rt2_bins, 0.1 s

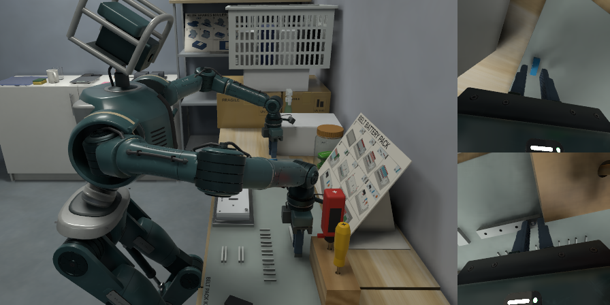R 501 -180 34, 0 -2 -100, 0 -100 2, 16. L 481 433 43, 0 0 -100, 22 -98 0, 24. Base. Camera 355 -1007 643, -4 92 -38, 100 3 -1

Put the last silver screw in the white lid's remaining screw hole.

0 128 128 127 129 127 128 239 128 128 128 128 128 128 199 128 128 128
